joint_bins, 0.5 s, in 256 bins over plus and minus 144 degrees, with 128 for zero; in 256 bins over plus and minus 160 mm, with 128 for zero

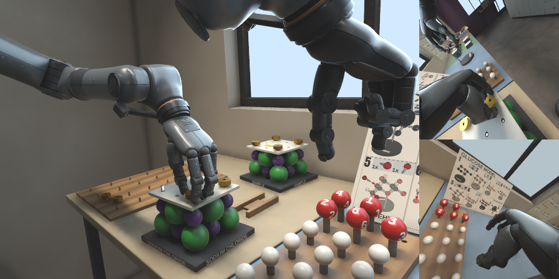R joints 47 111 -71 133 46 -48 86, 502 -400 244, 0 0 -100, 92 -40 0, 40, tips 17 8 124, 27 84 125, 6 44 75, -13 40 67. L joints 57 31 -73 107 64 -52 -3, 441 -126 130, 0 1 -100, -5 100 1, 27, tips 16 -25 123, 26 -70 125, 6 -68 124, -13 -41 63. Torso joints 734. Base. Camera 174 -570 329, 57 80 -20, 80 -59 -8

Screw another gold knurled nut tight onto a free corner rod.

128 128 128 128 128 128 128 105 128 128 128 128 128 128 128 128 128 128 128 128 119 124 128 132 97 116 166 13 129 121 127 128 134 127 128 132 127 128 128 128 128 128 128 128
